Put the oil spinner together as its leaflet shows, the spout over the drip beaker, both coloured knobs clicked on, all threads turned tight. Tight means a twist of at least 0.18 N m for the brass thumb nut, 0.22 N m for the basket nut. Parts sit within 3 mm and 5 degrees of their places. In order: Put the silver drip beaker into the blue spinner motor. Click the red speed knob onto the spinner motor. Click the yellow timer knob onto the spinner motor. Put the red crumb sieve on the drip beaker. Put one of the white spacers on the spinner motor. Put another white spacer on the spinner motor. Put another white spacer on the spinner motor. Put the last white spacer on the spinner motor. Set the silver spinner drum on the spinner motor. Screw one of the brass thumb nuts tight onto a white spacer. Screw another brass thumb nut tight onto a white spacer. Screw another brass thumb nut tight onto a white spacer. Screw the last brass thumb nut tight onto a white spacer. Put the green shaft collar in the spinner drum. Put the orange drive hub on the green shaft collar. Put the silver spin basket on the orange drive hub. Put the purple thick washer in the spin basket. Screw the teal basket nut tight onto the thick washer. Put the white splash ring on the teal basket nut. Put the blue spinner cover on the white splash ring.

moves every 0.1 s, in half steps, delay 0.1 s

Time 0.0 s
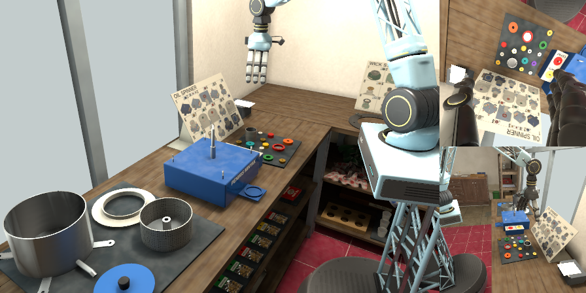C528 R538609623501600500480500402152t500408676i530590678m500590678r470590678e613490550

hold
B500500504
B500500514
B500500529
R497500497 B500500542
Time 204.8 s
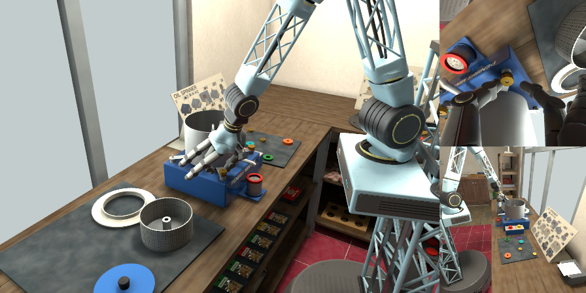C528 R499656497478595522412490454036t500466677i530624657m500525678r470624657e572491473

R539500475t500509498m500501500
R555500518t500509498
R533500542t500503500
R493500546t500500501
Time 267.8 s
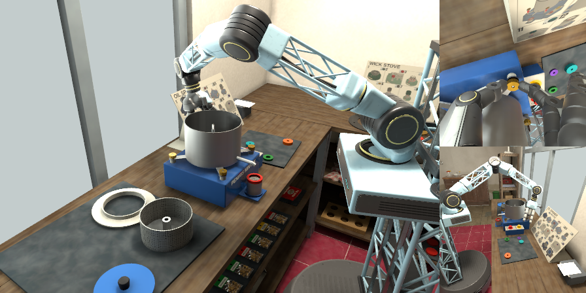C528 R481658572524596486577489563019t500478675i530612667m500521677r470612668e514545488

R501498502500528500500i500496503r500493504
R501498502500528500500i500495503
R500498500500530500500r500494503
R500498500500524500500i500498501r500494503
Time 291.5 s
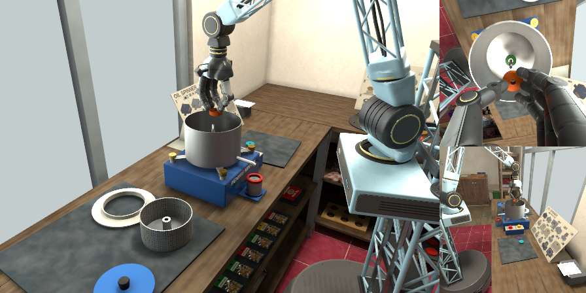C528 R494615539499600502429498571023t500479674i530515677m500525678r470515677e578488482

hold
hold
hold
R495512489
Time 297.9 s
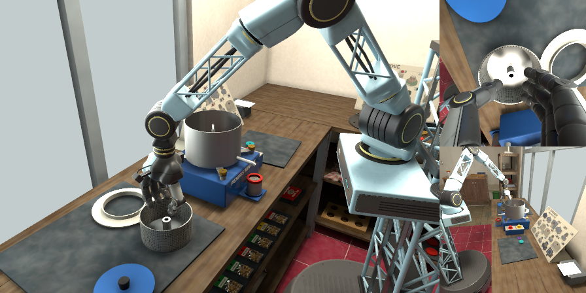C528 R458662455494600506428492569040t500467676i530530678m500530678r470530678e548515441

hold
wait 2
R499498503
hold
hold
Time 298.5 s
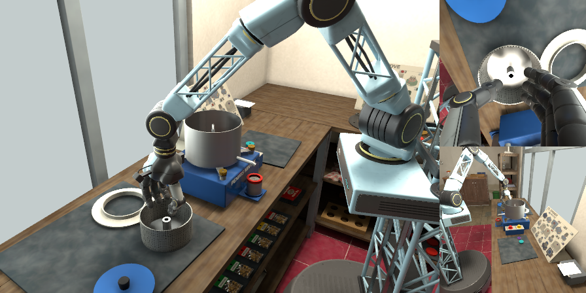C528 R459662455494600506428491569040t500467676i530530678m500530678r470530678e548515441

R501500502
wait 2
R503522501t500503500i500497500m500497500r500497500
R503544501t500504499i500497499m500497499r500497499
R502554504t500501500i500498500m500499500r500498500
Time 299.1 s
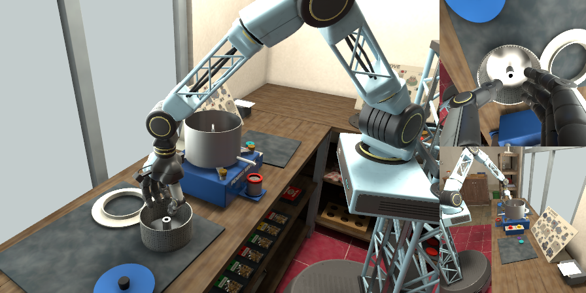C528 R459663456494600506428491569039t500468676i530530678m500530678r470530678e547515441

R503548503t500502500i500499500m500499500r500499500
R503540501t500508498i500496499m500496499r500496499
R500534500t500501500i500499500m500499500r500499500
R500522500t500503500i500496500m500496500r500496500
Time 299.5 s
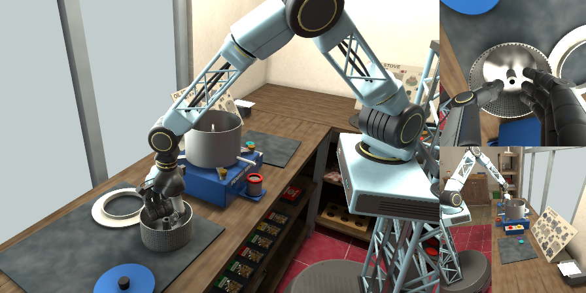C528 R459674456494600506428492569030t500473675i530526678m500526678r470526678e541521440

R503510501t500502501i500496500m500496500r500496500
R502502499t500503501i500496500m500496500
R500500500t500504500i500496500m500496500r500496500
Rt500504500i500496500m500496500r500496500
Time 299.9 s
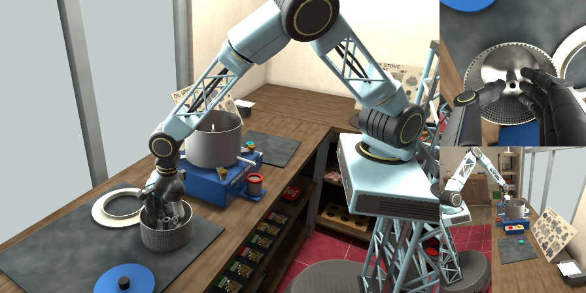C528 R459677456494600506428491569025t500474676i530523678m500523678r470523678e541522441

Rt500499500i500496500m500496500r500496500
Rt500499500i500496500m500501500r500496500
Ri500496500r500496500
Ri500496500r500496500
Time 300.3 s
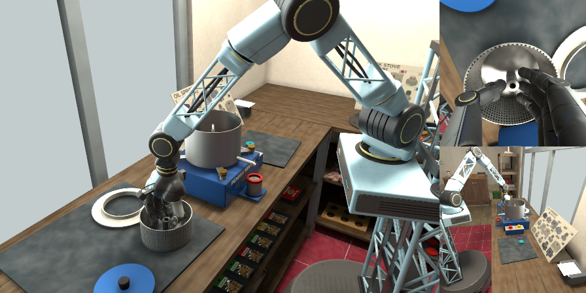C528 R459677456494600506428491569024t500474676i530518678m500521678r470519678e541522441

Ri500496500r500496500
Ri500496500r500496500
Ri500496500r500496500
Ri500496500r500496500
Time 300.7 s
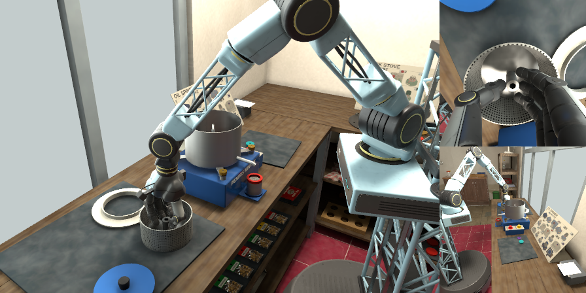C528 R459677456494600506428491569025t500474676i530514678m500522678r470514678e541522441

Ri500496500r500496500
Ri500496500r500496500
Rt500502499i500499500m500499500r500499500
Rt500510497i500497499m500495499r500497499
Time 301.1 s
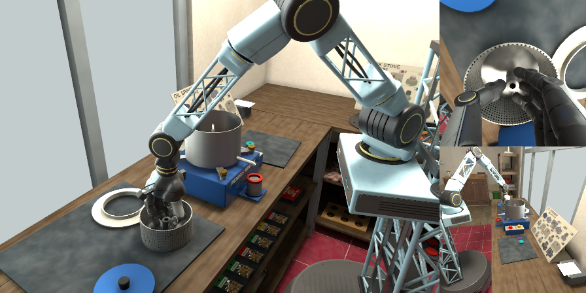C528 R459677456494600506428491569025t500474676i530509678m500522678r470509678e541522441

Rt500516494i500494497m500492497r500494497
Rt500518493i500493496m500491497r500493496
Rm500489496
Rt500514495i500496499m500485496r500496499
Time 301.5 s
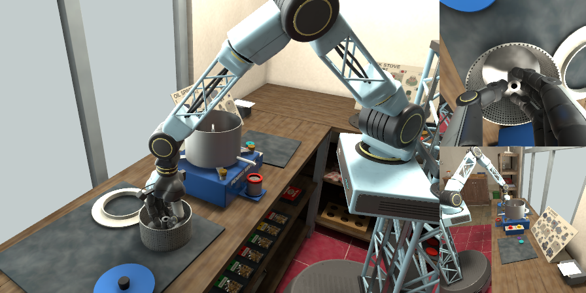C528 R459677456494600506428491569020t500480674i530504675m500524678r470504675e541522441

Rt500512496
Rm500484495
Ri500498500m500482495r500498500
R500500500t500513495
R500498500
R500478500
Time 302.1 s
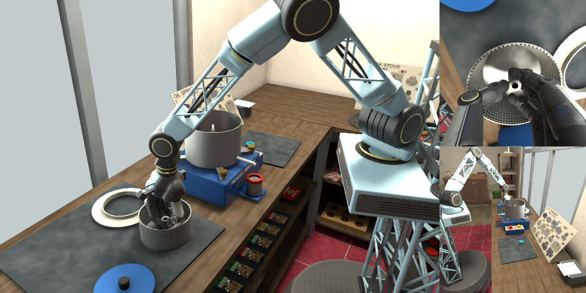C528 R459677456494600506428491569020t500481674i530500674m500524679r470500674e541522440

R501454502
R505426507t500513495i500499500m500480494r500499500
R506404515
R511392526
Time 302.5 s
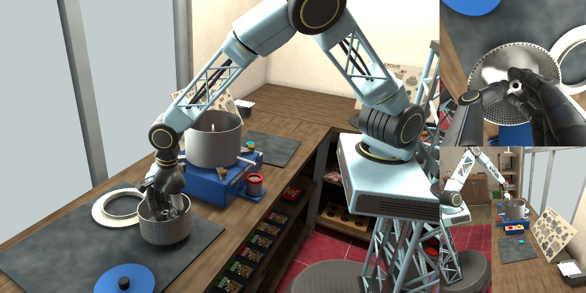C528 R460666457494600506428491569019t500482674i530499674m500525679r470499674e548514443

R516390532
R516392539t500513495i500499499m500479492r500499499e558448523
R519394544
R521396550
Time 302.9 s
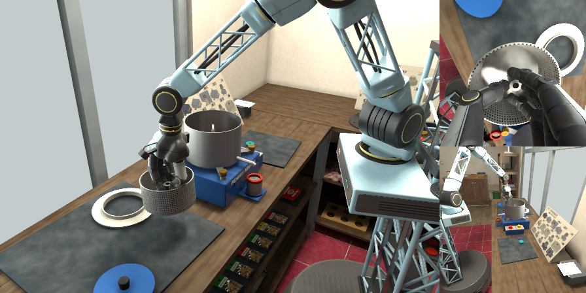C528 R463643464493600506428491569019t500482675i530498674m500525680r470498674e560502449

R523398555502502499500
R526402561
R527408564
R532416576
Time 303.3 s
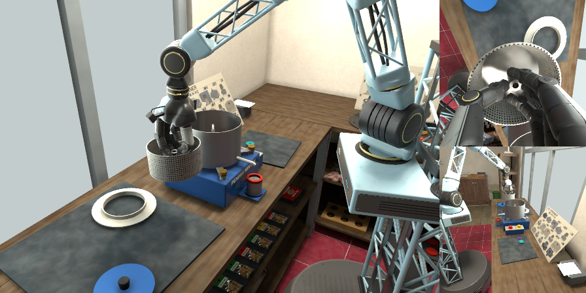C528 R468622476493600506429491570019t500482675i530497673m500525679r470497673e573493458

R534424581
R537436588
R539448597
R541464602
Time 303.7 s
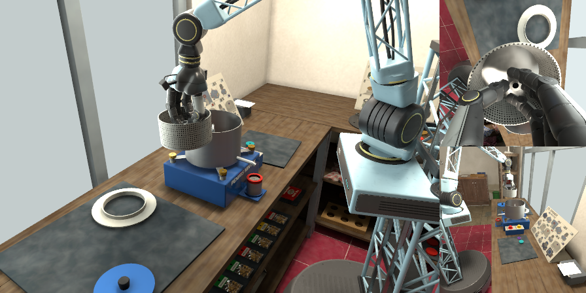C528 R475607494493600506429491569019t500482675i530497673m500525679r470497673e583487469

R543480606500502500500
R543496606
R543506606e503498523
R540514600
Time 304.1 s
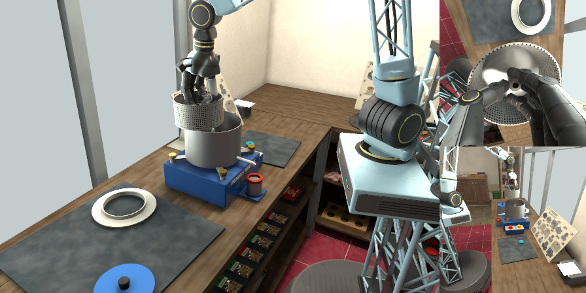C528 R483604513493600506429491570019t500482675i530497673m500525679r470497673e587485475

R535520587
R529518568t500512496m500478492
R520514548502502499500
R511506526
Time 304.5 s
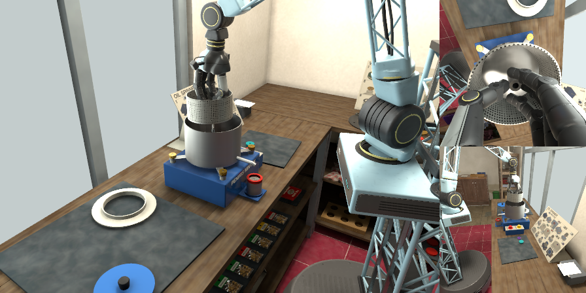C528 R491608533493600505429491570019t500482675i530497673m500525679r470497673e585485479

R505502511
hold
R500498500
hold
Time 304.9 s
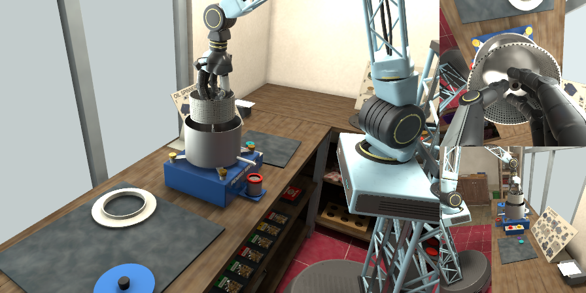C528 R492609535494600506430491570019t500482675i530497673m500524679r470497673e585485480

hold
R504510498501500502500
R507524497500500504500
R507530495500500506500
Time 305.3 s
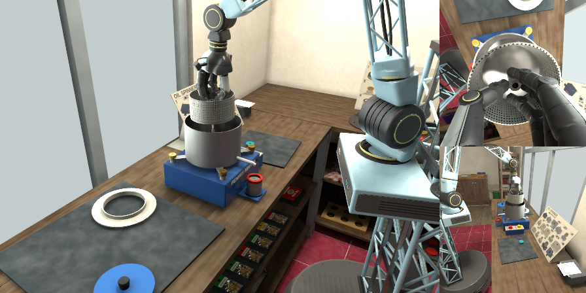C528 R492610535493600506430490570019t500482675i530497673m500524679r470497673e585485480

R506530498500500506500
R504536498
R500540500
R500534500
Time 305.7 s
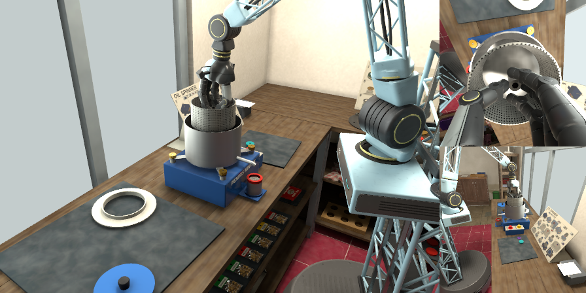C528 R493617535490599506430488570019t500482675i530497673m500524679r470497673e584486480

R500520500
R500506500
Rt500513495i500499500m500477491
hold
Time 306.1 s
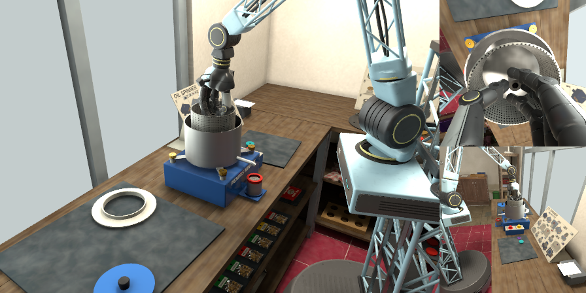C528 R493622535490599506430488570019t500482675i530497673m500524679r470497673e580487479

hold
R500524500
R500550500
R500562500
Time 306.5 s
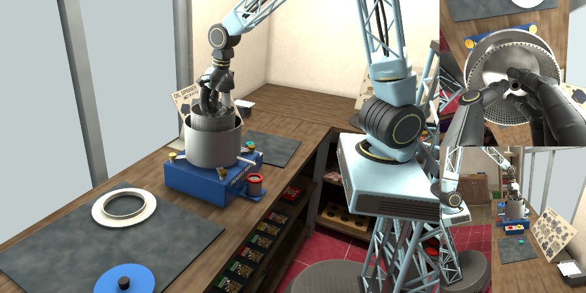C528 R493624535490599506430488570019t500482675i530497673m500524679r470497673e579487479

R501554502
R503534501
R500516500
R500504500
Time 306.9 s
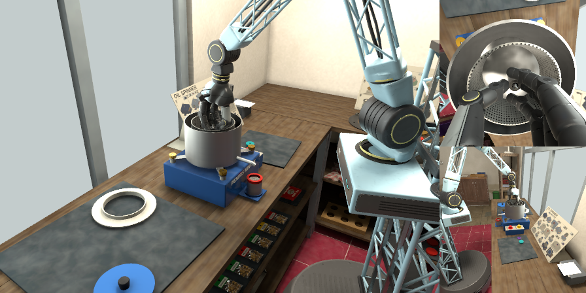C528 R493636535490599506430488570019t500482675i530496673m500524679r470497673e571491480

hold
hold
R500502500500494500500t500507498m500488496
R500502500500490500500t500501500m500500501
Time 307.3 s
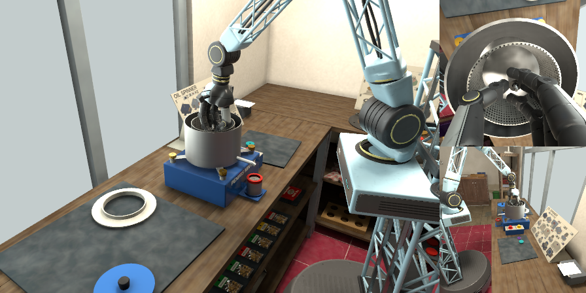C528 R493636535490599506430488570019t500482675i530496673m500524679r470497673e571491480

Rt500499500i500501500m500501500r500501500
hold
Rt500499499i500502500m500500499r500502500
Rt500499499i500502500m500500499r500502500
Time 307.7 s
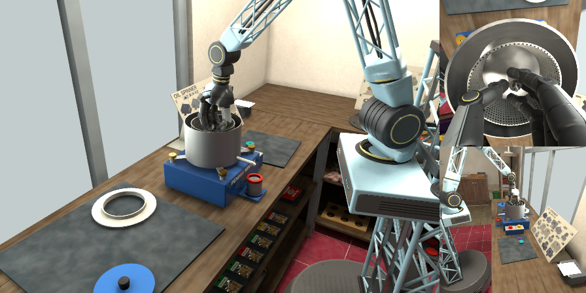C528 R493636535489599506427488567023t500480676i530497673m500526680r470498673e571491481

Rt500495500i500506501m500504500r500506501
Rt500490500i500516503m500507499r500516503
Rt500488501i500524504m500509499r500524504
R500490500i500524503m500506499r500521503
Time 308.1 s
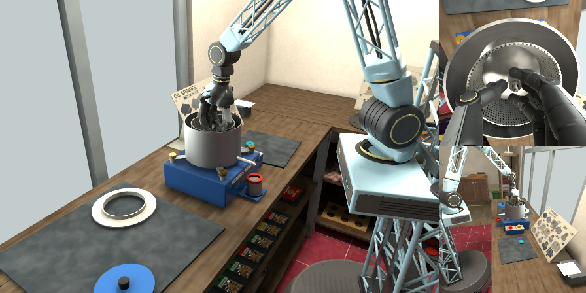C528 R493636535489599506427488567034t500474676i530507675m500531679r470508675e571491481

R502466499t500496500m500502500r500515502
R502446499t500504500i500502501m500495500r500502501
R502440499m500491500e538484493
R502448504t500505500m500489500
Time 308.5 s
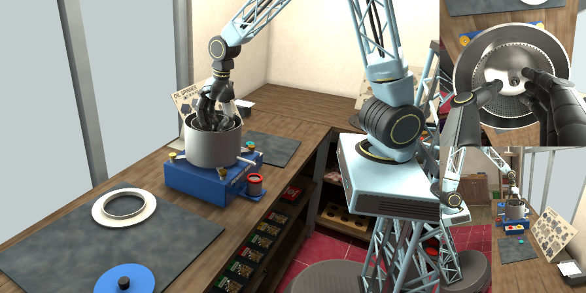C528 R493630534489599506427488567042t500469676i530525678m500534678r470525678e576489480

R504462514t500505500m500494500r500498500
R514474533499498498500m500494500
R524476557499496498500t500504499i500498499m500499499r500498499
R536474580501494497500t500501500i500500501m500499500r500499500
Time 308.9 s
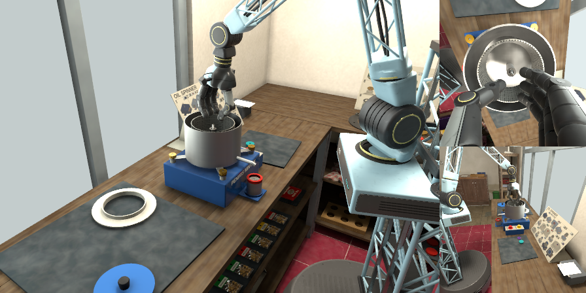C528 R495621538489599506427488567026t500475676i530522678m500524678r470522678e581487481

R546478598501494497500t500501500i500501500m500499500r500500501
R551492604498494496500i500501500r500501500
R553510606498492496500
R553530604500492496500m500499500
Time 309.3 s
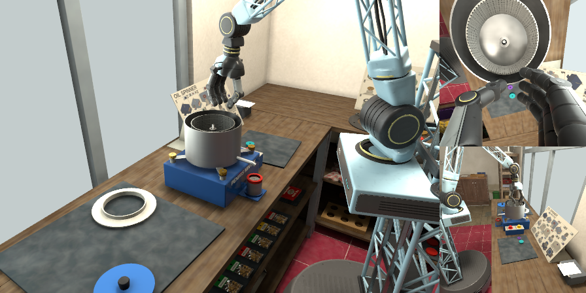C528 R505617560491600504423491563023t500476676i530522678m500522678r470521678e581487490

R551550596501494497500
R548568584501494497500e445528545
R546582574501492497500
R539592562501492497500
